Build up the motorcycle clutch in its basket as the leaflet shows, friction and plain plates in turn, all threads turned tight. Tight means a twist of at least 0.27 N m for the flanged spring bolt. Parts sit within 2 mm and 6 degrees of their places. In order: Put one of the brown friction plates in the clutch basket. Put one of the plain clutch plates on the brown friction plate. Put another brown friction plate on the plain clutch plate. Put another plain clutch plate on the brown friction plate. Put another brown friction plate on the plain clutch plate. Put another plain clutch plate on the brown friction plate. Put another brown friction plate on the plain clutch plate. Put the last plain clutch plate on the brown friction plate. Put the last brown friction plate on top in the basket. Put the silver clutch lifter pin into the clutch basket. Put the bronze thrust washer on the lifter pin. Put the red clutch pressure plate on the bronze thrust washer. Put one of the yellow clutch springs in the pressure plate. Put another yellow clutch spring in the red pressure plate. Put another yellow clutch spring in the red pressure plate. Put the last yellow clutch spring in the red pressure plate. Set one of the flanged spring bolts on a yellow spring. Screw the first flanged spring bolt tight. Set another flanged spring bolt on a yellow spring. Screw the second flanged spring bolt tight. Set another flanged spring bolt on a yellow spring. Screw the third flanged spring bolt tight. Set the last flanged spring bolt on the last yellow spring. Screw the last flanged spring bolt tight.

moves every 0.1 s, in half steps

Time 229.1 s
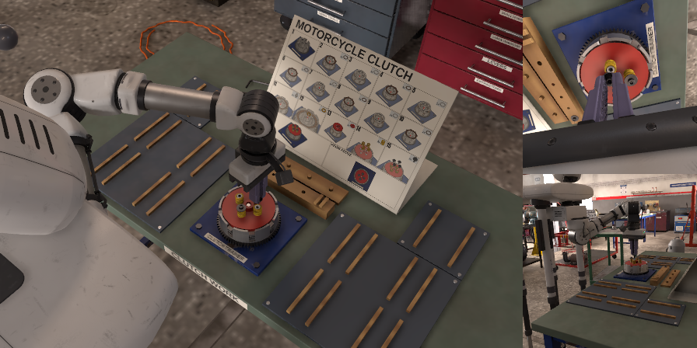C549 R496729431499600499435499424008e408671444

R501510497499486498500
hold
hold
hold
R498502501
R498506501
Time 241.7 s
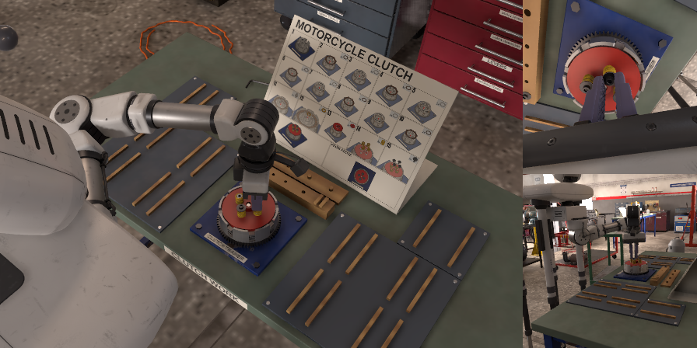C549 R496733431500600499491499400013e411694452

R500500500500476500500e498484496
R500500500500432500500
R500500500500398500500
R500500500500386500500
R500500500500386500500e490450485
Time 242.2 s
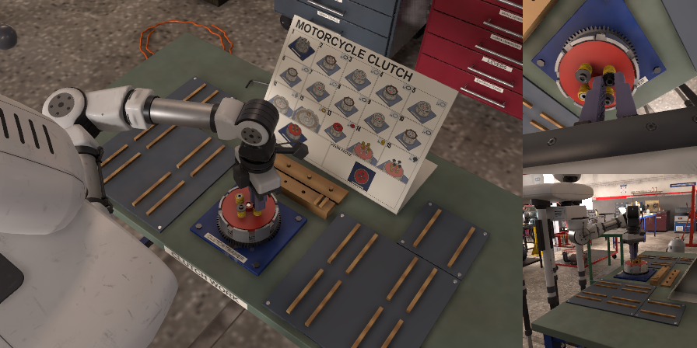C549 R496733431500600499552499415013e409687450

R500500500500386500500
R500500500500386500500
R500500500500386500500
R500500500500386500500e495480491
R500498500500386500500e495490496
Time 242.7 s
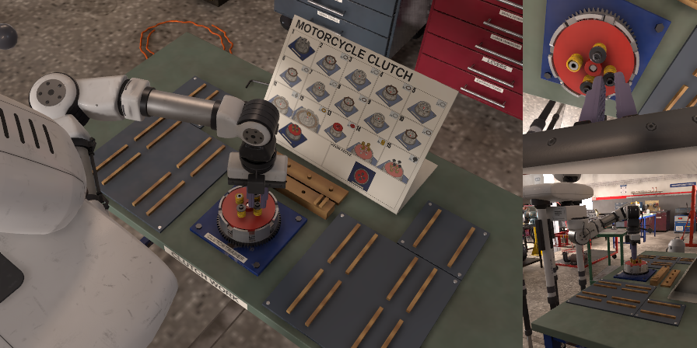C549 R496734430499600499600501502013e408676446

R500500500501386497500e500504500
R500500500502384499500e499506503
R500500500500384500500e499506503
R500500500500386500500e500500500
R500500500500386500500e497498499
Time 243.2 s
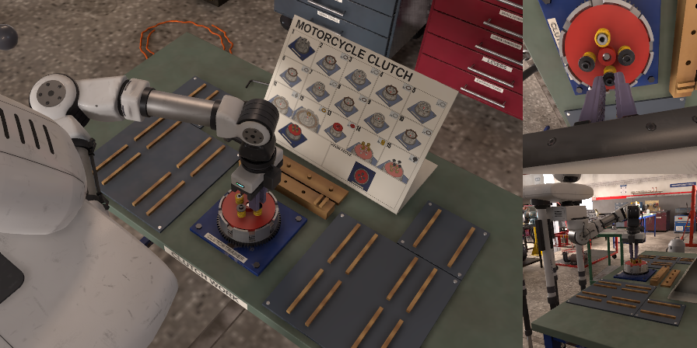C549 R496733431499600499549501587013e408677446

R500500500500386500500e497498499
R500500500500386500500e496498500
R500500500502386499500e497498499
R500500500502386499500e497498499
R500500500500386500500e497508504
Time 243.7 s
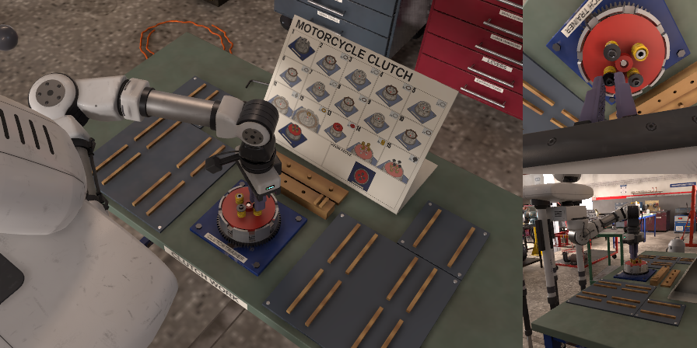C549 R496734431500600500449500586013e408676446

R500500500499384498500e500500500
R500500500500384500500e501502502
R500500500500386500500e501494497
R500500500500386500500e500502500
R500500500500386500500e499498498
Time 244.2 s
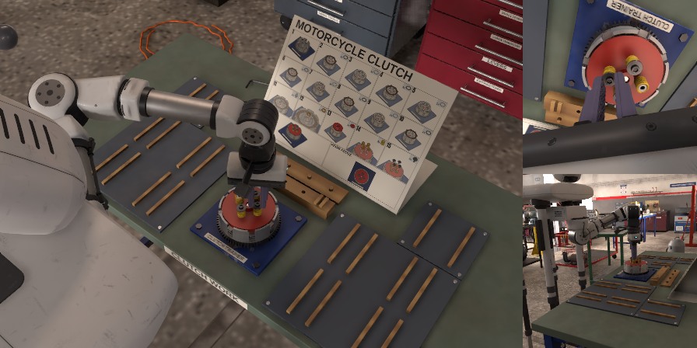C549 R496734431500600499400500499013e408676446

R500500500500386500500e502508504
R500500500500386500500e501492497
R500500500502386499500
R500500500500410500500
R500498500500454500500
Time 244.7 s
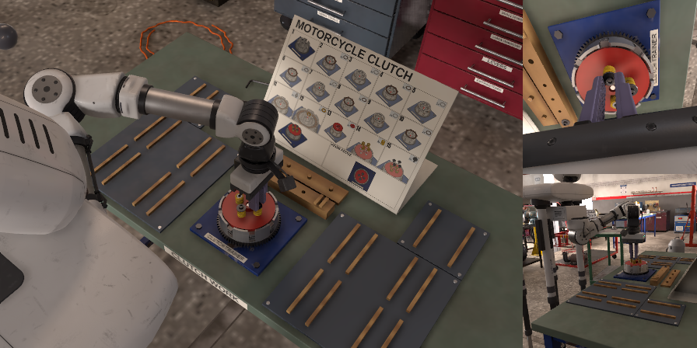C549 R496733430500600499445499417013e407671444

hold
hold
R500500500
R500500500500500500487
hold
hold
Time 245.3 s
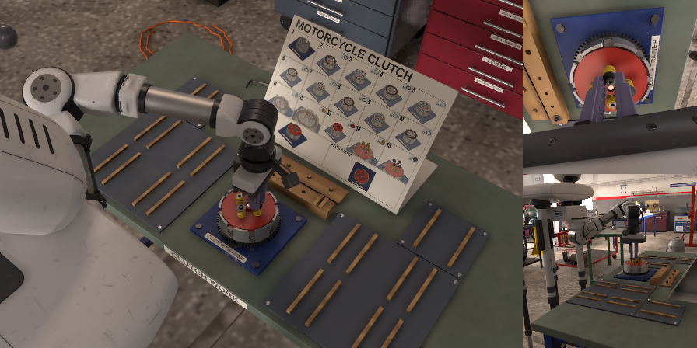C549 R496733431500600499450499414013e407670443

hold
hold
hold
R500500500500526500500
R500502500500570500500e502538517
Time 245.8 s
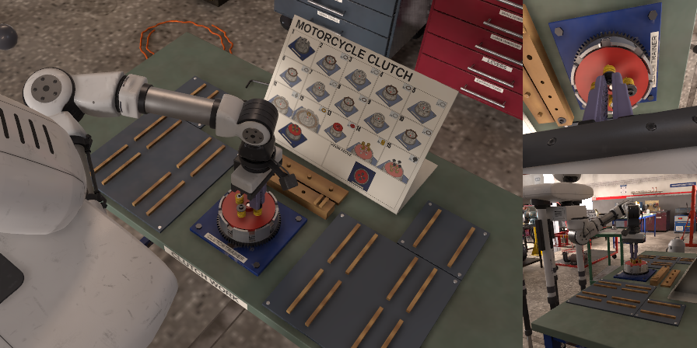C549 R496733431499600499438499421008e407671444

R502502499500602500500
R502502499500612500500
R502502499500614500500e506554520
R499502498498614501500
R499502498498614501500
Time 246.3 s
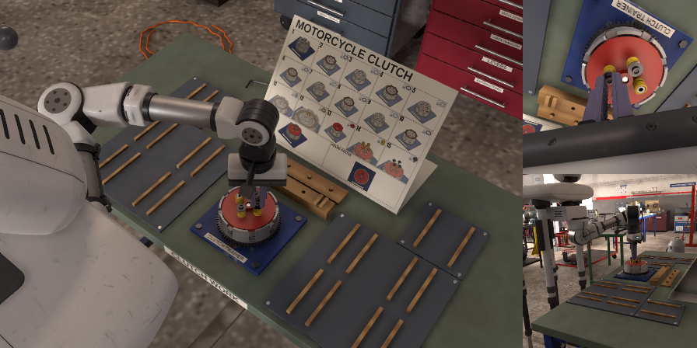C549 R496733431499600499401500511008e409684449

R499502498498616501500
R499502498498616501500e503518505
R499502498498614501500
R499502498500614500500e497498499
R497502499500616500500e497500499
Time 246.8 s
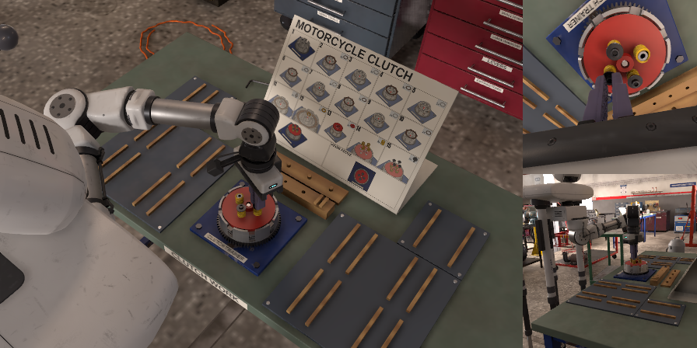C549 R497733431500600500460501592008e410689450

R497502499500616500500e498492496
R497502499499614503500e500498500
R497502499499614503500e503502501
R498502501501614502500e498502501
R498502501500614500500
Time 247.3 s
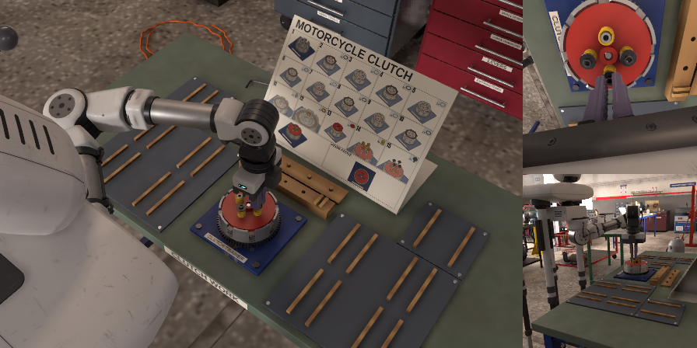C549 R496733430500600499559500581008e410689450

R498502501501614502500e500498500
R498502501501616502500e500498500
R498502501501614502500e498486496
R498502501500614500500
R499502503500614500500e499496498
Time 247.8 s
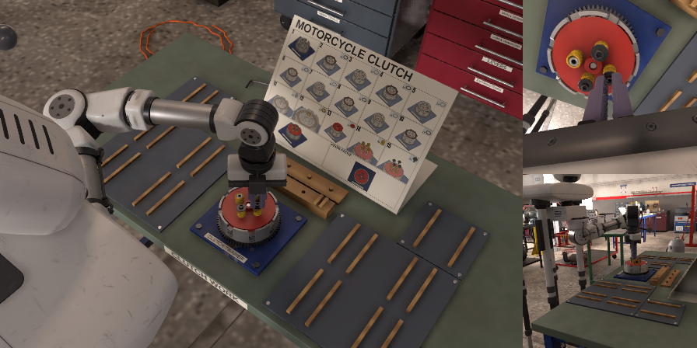C549 R496733430500600499599500490008e410690450

R499502503501616502500e500498500
R499502503501614502500e504498500
R501502502501614502500e503500501
R501502502500614500500
R501502502500614500500
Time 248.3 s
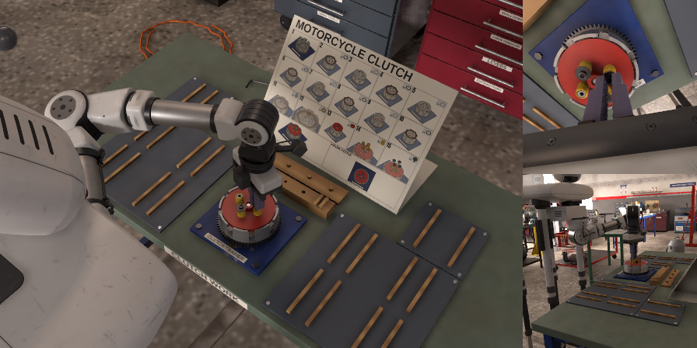C549 R496733431500600499541499409008e410691451

R501502502500614500500
R500502500500590500510
R502502499500546500506
hold
hold
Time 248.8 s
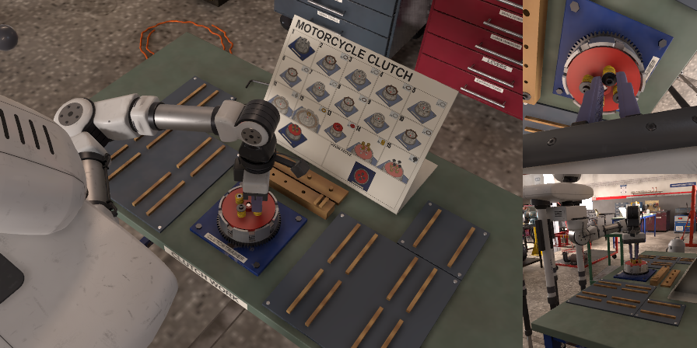C549 R496734431499600499491499400015e412697452

hold
hold
R500500500500476500500
R500500500500432500500e490470494
R498500501500398500500
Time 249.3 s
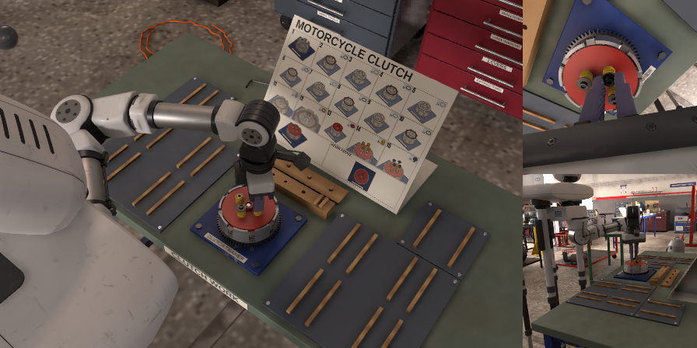C549 R496734431499600499523499403014e411694452

R498498501502386499500
R500500500502386499500
R500500500500386500500
R500500500499386498500e489452483
R500498500499386498500
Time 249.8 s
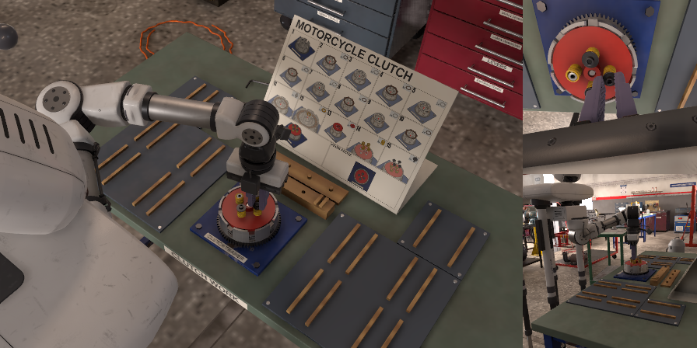C549 R496734431500600499596500471014e409683448

R500498500500386500500
R501500502500386500500e498478492
R501500502500386500500e497488495
R500500500499384498500e497502499
R500500500502384499500e499494498
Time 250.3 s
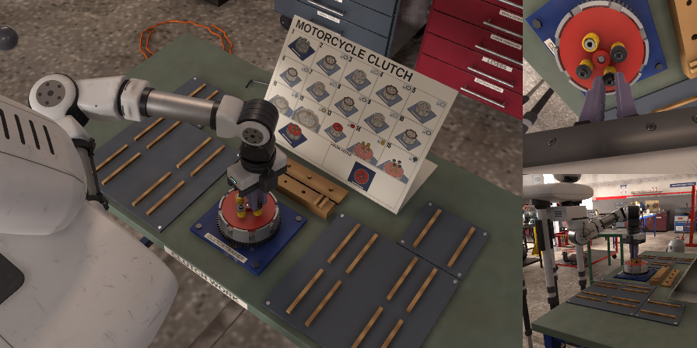C549 R496734431500600499573501568014e408676446

R500500500502386499500e501502502
R500500500500386500500e500500500
R500500500499386498500e499510503
R500500500500386500500e497498499
R500500500500386500500e498502501
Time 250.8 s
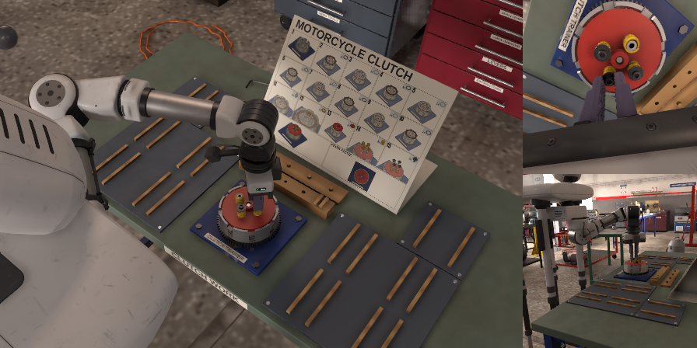C549 R496734431499600499478501598014e408677446

R500500500500386500500e499494498
R500500500500386500500e498502501
R500500500500386500500e498492496
R502500499502384499500e498502501
R500500500502384499500e501506502
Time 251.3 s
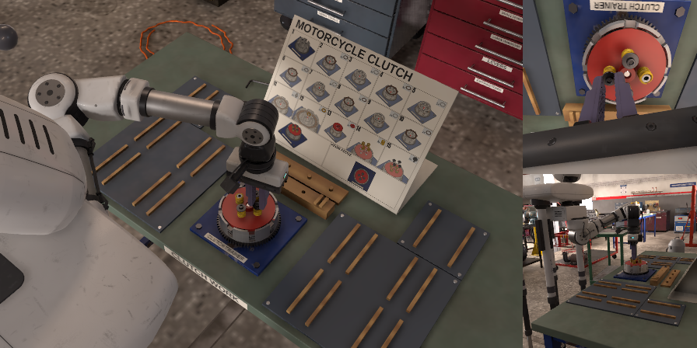C549 R496734431500600499405500530014e408676446

R500500500500386500500e499506503
R500500500500386500500e500498500
R500500500500386500500e500498500
R500500500500386500500
R500500500500386500500
